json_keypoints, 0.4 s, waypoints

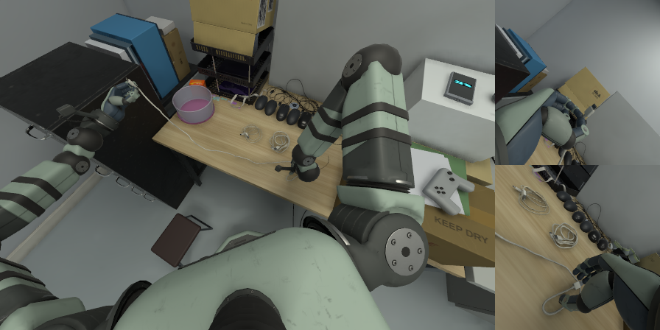R 364 -315 808, 6 7 -100, 77 -63 1, 40, tips 13 13 104, 17 66 105, 3 66 105, -10 66 102. L 614 133 1135, -3 -97 24, -100 2 -1, 0, tips 14 -32 91, 16 -42 92, 5 -38 53, -8 -36 47. Camera 116 -22 1443, 45 -16 -88, -33 -94 0
{"right": {"points": [356.1, -323.1, 927.3, 340.5, -295.9, 807.6, 387.0, -333.8, 808.0], "thumb": [12.5, 13.0, 104.2], "index": [17.2, 65.7, 105.2], "middle": [3.4, 65.5, 105.0], "ring": [-10.3, 66.2, 102.5]}, "left": {"points": [616.9, 249.0, 1106.5, 603.9, 132.8, 1135.1, 623.9, 132.3, 1135.3], "thumb": [14.1, -31.6, 91.3], "index": [16.1, -42.2, 92.0], "middle": [5.5, -38.2, 52.7], "ring": [-8.2, -36.4, 47.0]}}

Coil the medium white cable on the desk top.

{"right": {"points": [359.1, -325.5, 928.2, 335.8, -304.3, 808.6, 391.7, -326.9, 808.9], "thumb": [12.4, 12.7, 104.2], "index": [17.2, 65.8, 105.2], "middle": [3.4, 65.4, 105.0], "ring": [-10.3, 66.0, 102.5]}, "left": {"points": [638.3, 223.1, 1120.2, 630.8, 105.8, 1146.0, 650.8, 106.2, 1146.1], "thumb": [17.0, -47.6, 81.3], "index": [19.3, -28.7, 81.5], "ring": [-8.2, -35.7, 47.6]}}
